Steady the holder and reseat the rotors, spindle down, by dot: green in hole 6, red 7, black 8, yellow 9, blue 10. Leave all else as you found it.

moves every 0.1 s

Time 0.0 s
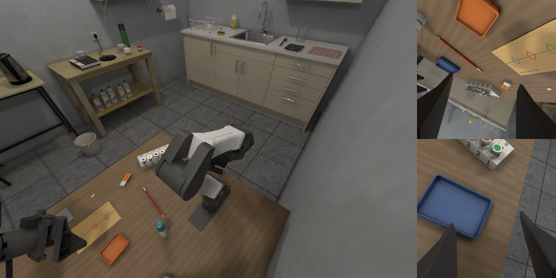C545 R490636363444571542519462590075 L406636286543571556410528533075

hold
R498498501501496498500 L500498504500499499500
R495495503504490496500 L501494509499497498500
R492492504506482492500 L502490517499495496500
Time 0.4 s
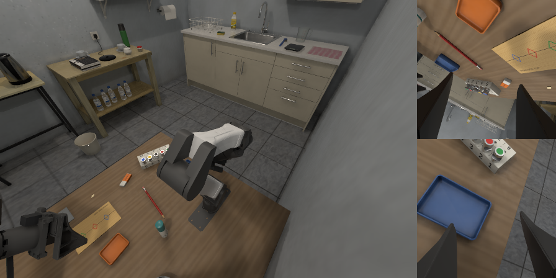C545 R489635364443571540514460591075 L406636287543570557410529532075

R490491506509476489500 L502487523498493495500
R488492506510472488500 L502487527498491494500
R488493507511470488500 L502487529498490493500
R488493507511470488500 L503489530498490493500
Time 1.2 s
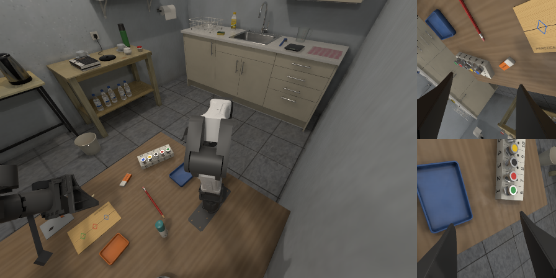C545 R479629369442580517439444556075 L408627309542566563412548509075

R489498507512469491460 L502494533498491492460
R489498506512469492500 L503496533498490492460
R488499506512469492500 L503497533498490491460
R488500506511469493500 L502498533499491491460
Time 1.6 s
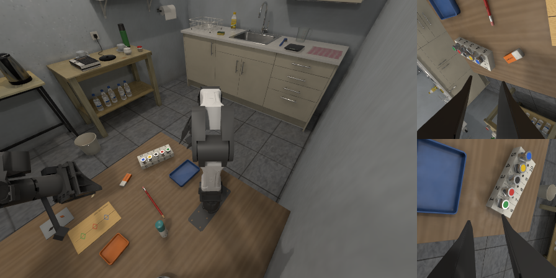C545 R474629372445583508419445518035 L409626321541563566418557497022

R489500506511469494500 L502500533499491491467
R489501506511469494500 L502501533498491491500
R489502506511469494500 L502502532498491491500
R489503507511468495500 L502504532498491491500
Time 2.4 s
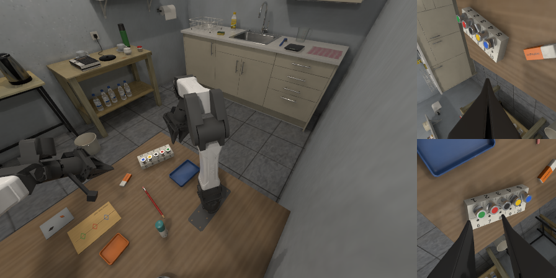C545 R466630377455589493429460443035 L411628343541556572436574479000

R489507507511468497500 L502509531498492490500
R489507507510468497500 L502510530499492491500
R489508507510468497500 L502511530499493491500
R489508507510468497500 L503513530499493490500
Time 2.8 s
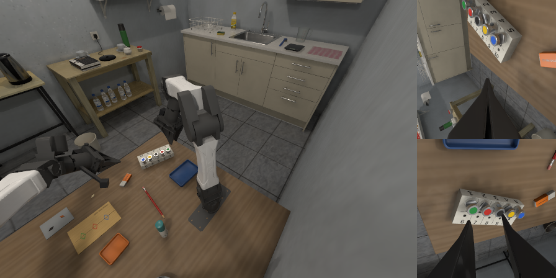C545 R460633380463592489462474411035 L413632355541552575449581471000

R489509507510468498500 L503514530499493490500
R490510508510468498500 L503515530498493490500
R490511508510468499500 L502516530498494490500
R489512508509468499500 L502516529499494490500
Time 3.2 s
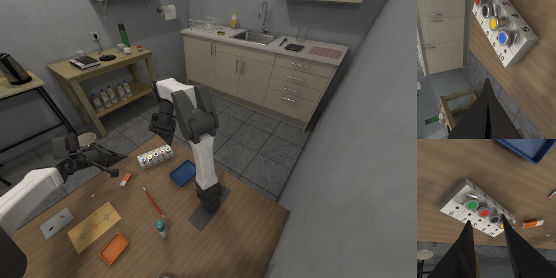C545 R456637382469594486501486401035 L414638366541549577463586466000

R488512509509467499500 L502517528499494490500
R489512509509469499500 L503516526499495491500
R489512508509471500500 L502516524499495491500
R491512507507476500500 L502514519499496493500
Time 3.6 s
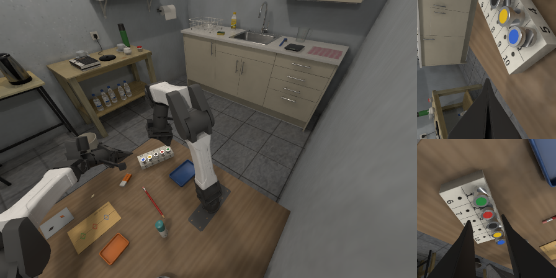C545 R452641385475596486539497408035 L415644375541545579475589463000

R493511506505481500500 L501512514499497495500
R496508504503487500500 L501509509499498497500
hold
R499502501501498499500
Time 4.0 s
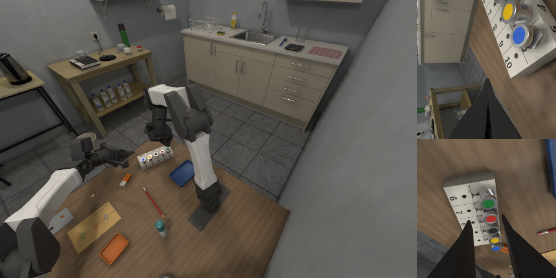C545 R451644386477596486552500414035 L415646378541543580479590462000

hold
R500501501
R501503500502502500500 L503507499500500499500
R502508497504505500500 L507513498501501500500
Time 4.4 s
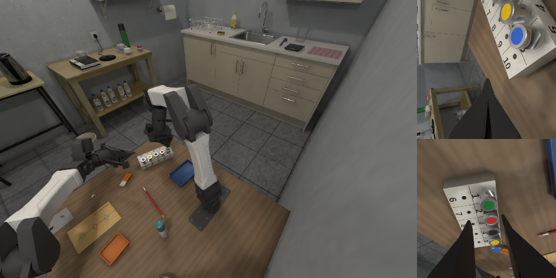C545 R451645386477597487551500414035 L415647378542543580479590462000

R502512497505506500500 L508518497502502500500
R501514498 L505516499
R501514500 L502513500
R500512501 L501512500
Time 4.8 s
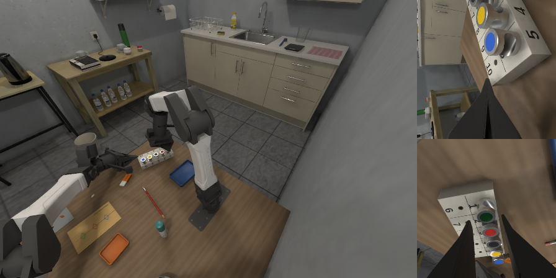C545 R451650385477597491547503412035 L417653378542542580479591464000

R500510501500501499500 L501515498
R500510501500501499500 L502514496
R500508501 L502513496
hold
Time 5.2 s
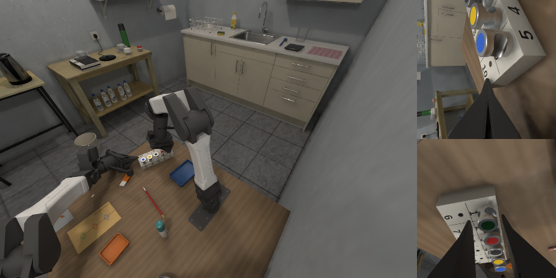C545 R451653385477597491547503412035 L417654378544538582479593469000

hold
hold
R501501499500500500492
R502501499500500500485
hold
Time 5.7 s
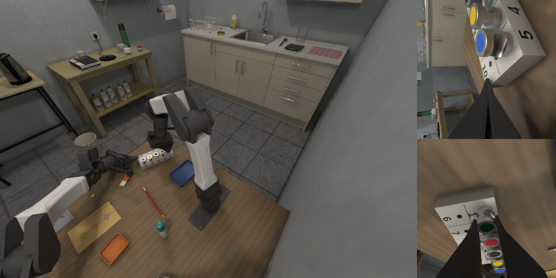C545 R451653385477597491547503412021 L417655378544538582479593469000

hold
R500495500
R500490499
R500483500
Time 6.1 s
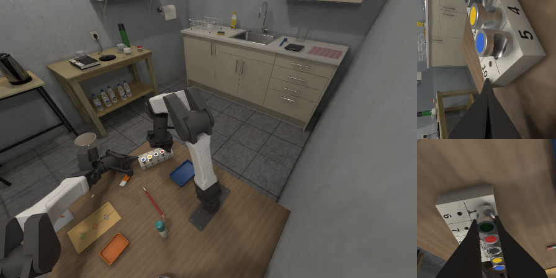C545 R451651385477597491547503412021 L417655378544537582479593469000

R500481500502500500500
R499483501506500504500
R498487504511500508490
R494491508515500511490
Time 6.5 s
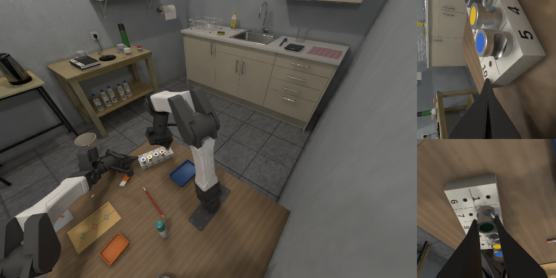C545 R451645386471596500546514412021 L417655378544537582479593469000

R491495511516500511490
R490499512512500508500
R493502511507500505500
R497504508
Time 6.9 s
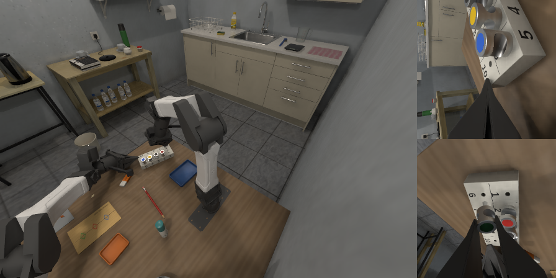C545 R448645389462592512544529415021 L417654378544537582479593469000

R500504504
R501503503
hold
hold
hold
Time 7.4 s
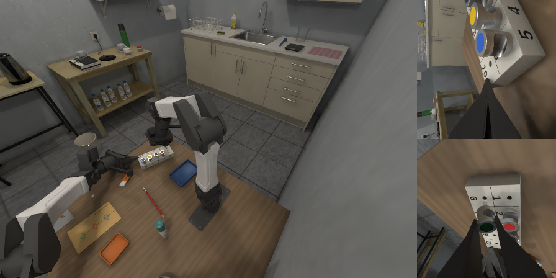C545 R449646390462592512544530415021 L417655378544537582479593469000

R499503502
R500506503501500500500
R500506503
R499504502
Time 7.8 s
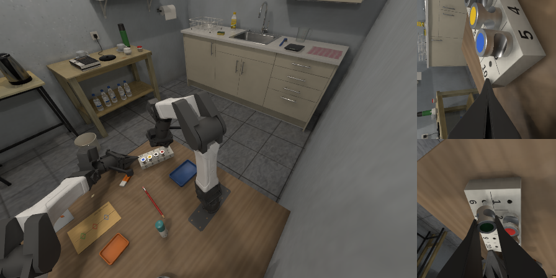C545 R449648390462592513544530415021 L417655378544537582479593469000

R500503500
R502502499500500500500
R502502499494500496500
R500503501488500491500
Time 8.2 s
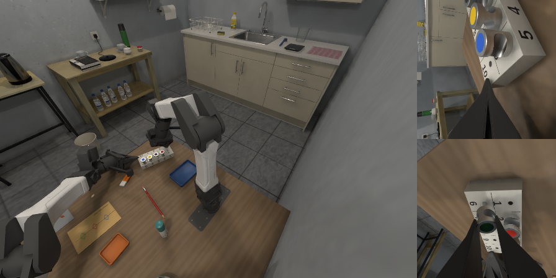C545 R448649391464593510544526414021 L417655378544537582479593469000

R499504502484500487500
R498504503483500487500
R500503501488500491500
R501502500
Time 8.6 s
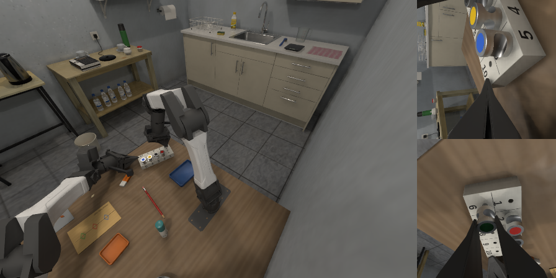C545 R448650392476597494546505411021 L417655378544537582479593469000

hold
hold
R501505500498500499500
R501510501
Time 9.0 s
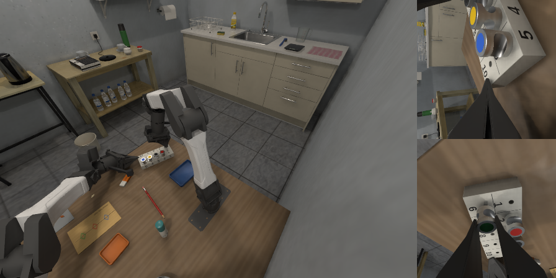C545 R448650392477597493546504411021 L417655378544537582479593469000

R501510501
R501508501499500500514
hold
hold
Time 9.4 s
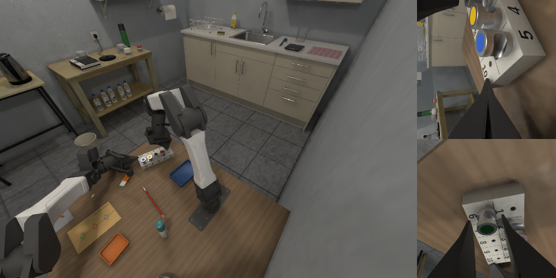C545 R448653392477597491546503411035 L417655378544537582479593469000

R500502500
R500500500
R500494500
R499487499
R498483494
R496484487
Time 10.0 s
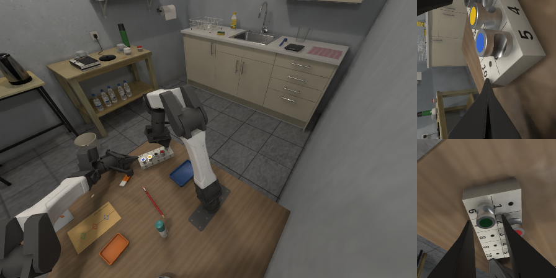C545 R448650392477597491546503411035 L417655378544537582479593469000

R494491477
R493498471500501501500
R495507476
R497512487
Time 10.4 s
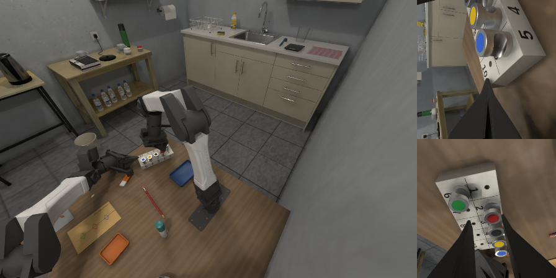C545 R446649383477597491545503411035 L417655378544537582479593469000

R498513495
R499510499501500500500
hold
R501503501
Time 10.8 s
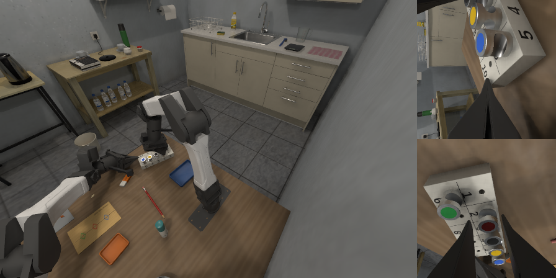C545 R445652382476597491546503411035 L417655378544537582479593469000

hold
hold
R500501500500500500492
R501501499500500500485
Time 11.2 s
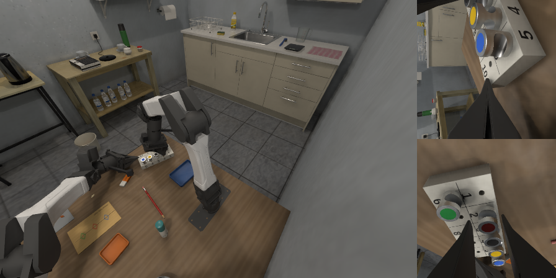C545 R445653382476597491546503411035 L417655378544537582479593469000

hold
R500500500
R500496500
R501490500
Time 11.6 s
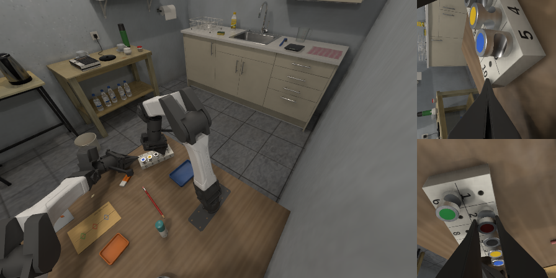C545 R445653381476597491546503411021 L417655378544537582479593469000

R501484499
R500481499501500500500
R500482502505500504500
R498486506510500509490
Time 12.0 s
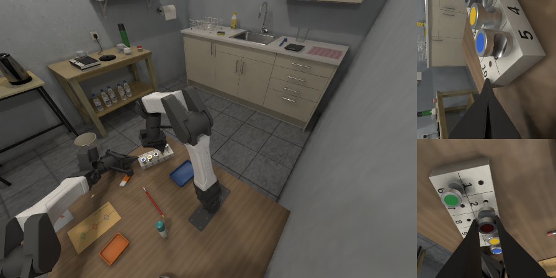C545 R445646382475596493546506411021 L417655378544537582479593469000

R494490509514500513490
R490494511516500513490
R490498512512500510500
R493502512507500506500
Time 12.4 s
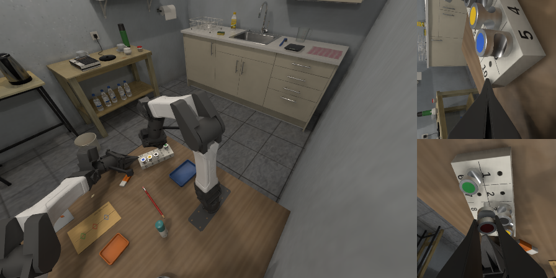C545 R442644385461591509543527414021 L417655378544537582479593469000

R496505508
R499506505
R500505503
R500503502
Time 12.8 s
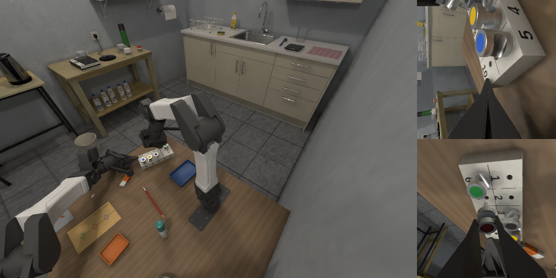C545 R442646387459591511543530415021 L417655378544537582479593469000

hold
hold
R499502502
R500504502
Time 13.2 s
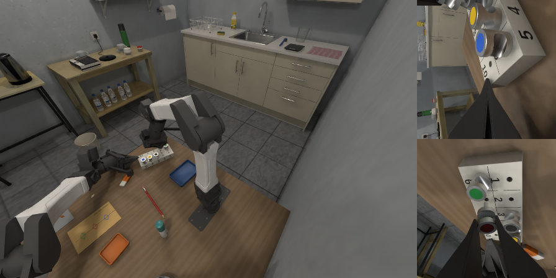C545 R442647387459591511543530415021 L417655378544537582479593469000

R500504502
R500504501
R500503499
R501502498500500500500
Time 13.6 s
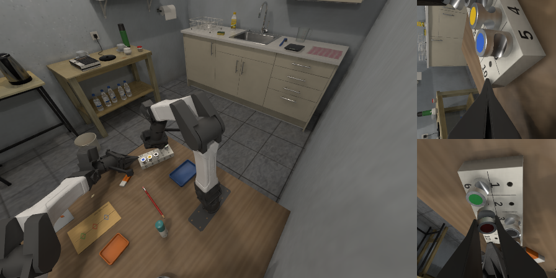C545 R443648387459590511543530415021 L417655378544537582479593469000

R501502499495500495500
R499503501489500490500
R498504503485500487500
R498504503485500487500
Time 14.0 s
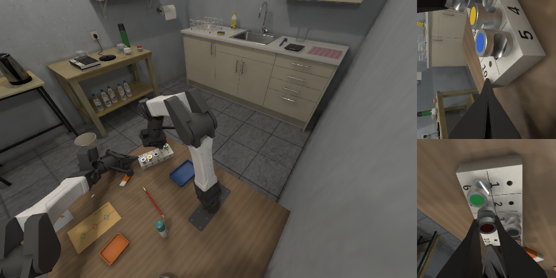C545 R442649388467594502545517412021 L417654378544537582479593469000

R499503502490500490500
hold
hold
hold
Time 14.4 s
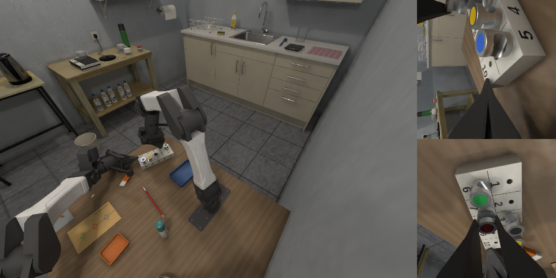C545 R441649389475597494546506411021 L417655378544537582479593469000

R500505500499500499500
R500509501
R500510502499500499500
R500508501499500499514
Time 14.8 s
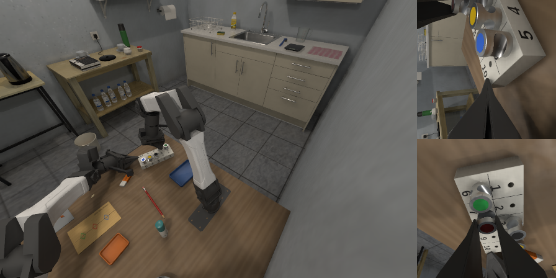C545 R441652389475597493546505411021 L417655378544537582479593469000

R500506501
hold
hold
R499499500
R500494500
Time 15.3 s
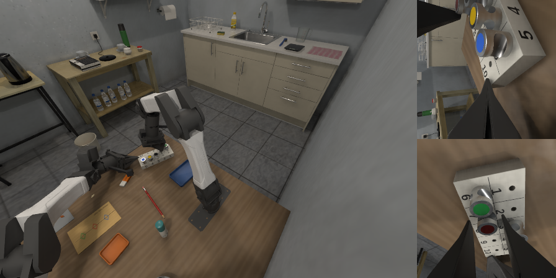C545 R441653389476597492546504411035 L417655378544537582479593469000

R500487500
R498484494
R497484486
R494491476
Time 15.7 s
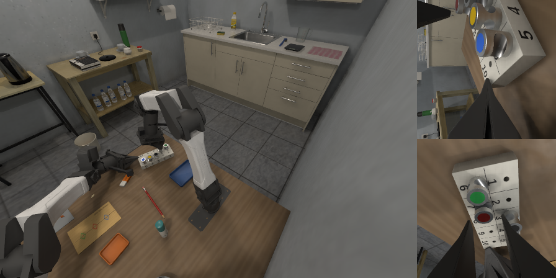C545 R440648387476597492546504411035 L417655378544537582479593469000

R492498471499501500500
R494507477
R497512486
R499513494500500500500
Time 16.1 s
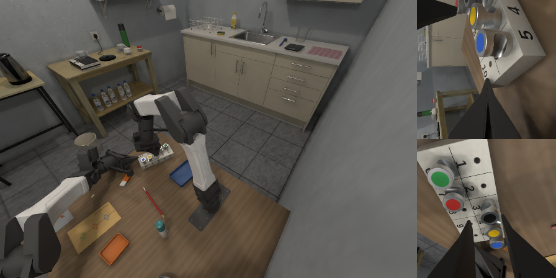C545 R438650378476597491545503411035 L417654378544537582479593469000

R500510499
R500506501
hold
hold
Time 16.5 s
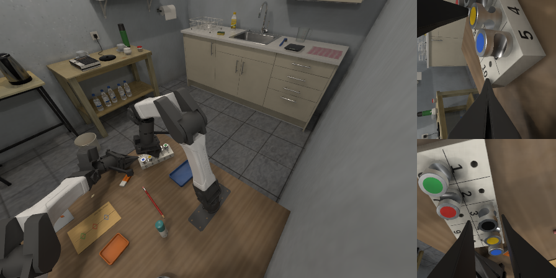C545 R438652378476597491545503411035 L417655378544537582479593469000

hold
R500501500500500500492
R500501499500500500485
hold
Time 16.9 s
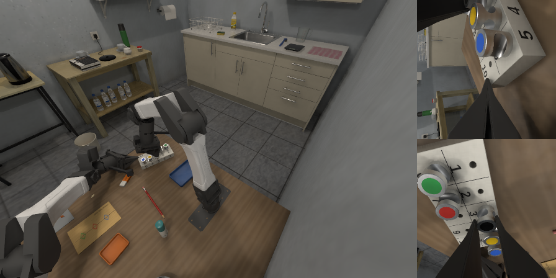C545 R438652377476597490546503411021 L417655378544537582479593469000

R501500500
R501496500
R500491500
R501484500
R501480500501500501500
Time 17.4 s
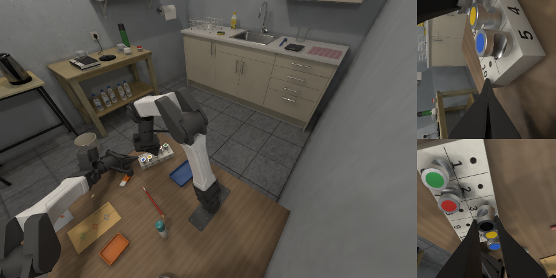C545 R438650377476597491545503411021 L417655378544537582479593469000

R500481502505500505500
R498485505510500510490
R494490508513500513490
R490494511514499514490
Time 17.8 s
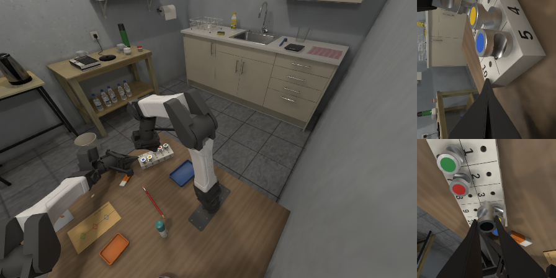C545 R437644379464593502544519412021 L417655378544537582479593469000

R490499512511499511500
R492503512507500506500
R497505509
R500506507
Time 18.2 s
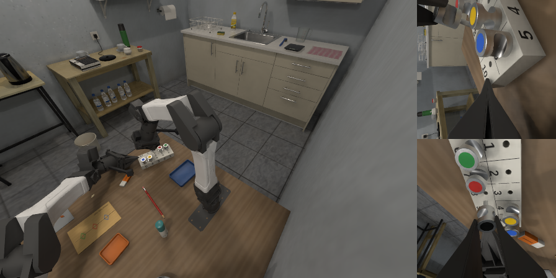C545 R435645382457590509542529414021 L417655378544537582479593469000

R501505504
hold
hold
hold
R500502502501500501500
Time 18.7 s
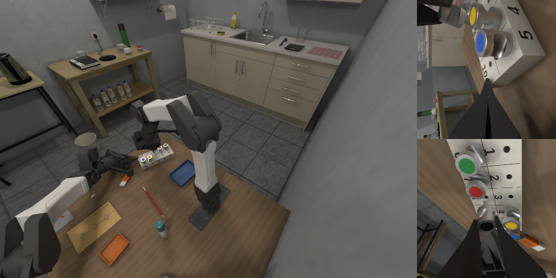C545 R435646383457590509542528414021 L417655378544537582479593469000

R501504503
R501504503
R500503502
R501502500
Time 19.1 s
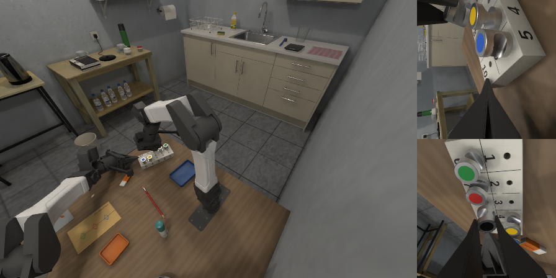C545 R436648383457590509542529414021 L417655378544537582479593469000

R502502498499500500500
R501502500495500495500
R499503502491500489500
R497504503487500486500
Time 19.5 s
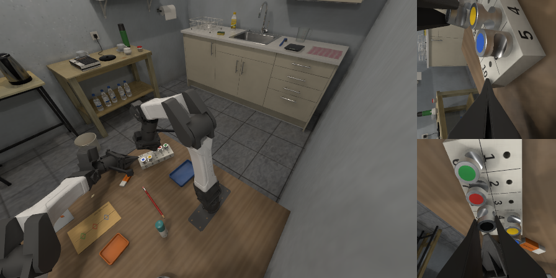C545 R435648384464593503544520412021 L417655378544537582479593469000

R497504504487500486500
R498504503491500490500
hold
hold
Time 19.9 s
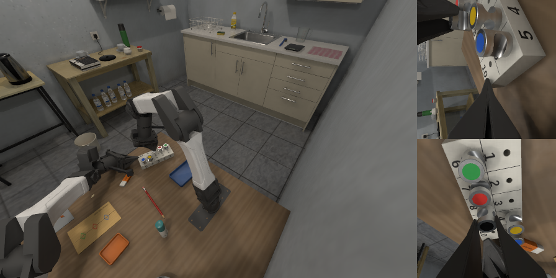C545 R434649384474596493545506411021 L417655378544537582479593469000

hold
R500504501499499499500
R500509501
R500510501
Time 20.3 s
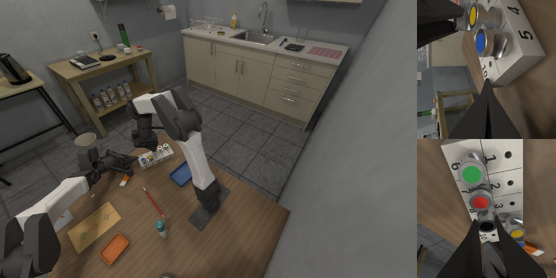C545 R434651385474596492545505411021 L417655378544537582479593469000

R500508501500500499514
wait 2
R500501501
R500500501
R500495501
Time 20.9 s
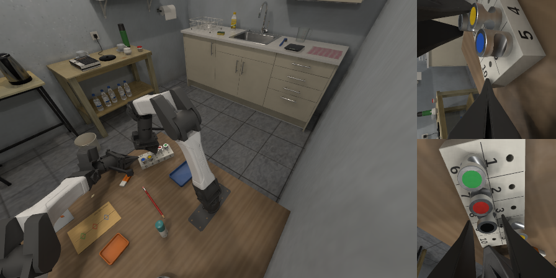C545 R434653385475596492545504411035 L417655378544537582479593469000

R500489500
R499485494500500500500
R498485487
R496491478499500500500
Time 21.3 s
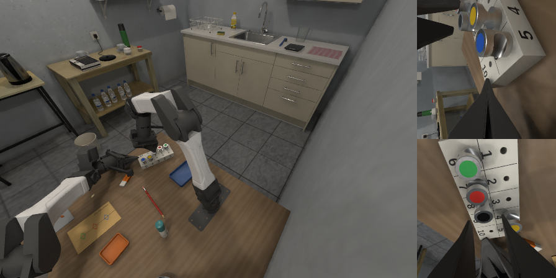C545 R434649383475596492546504411035 L417655378544537582479593469000

R494498472
R496506477499500499500
R497512486
R498513494
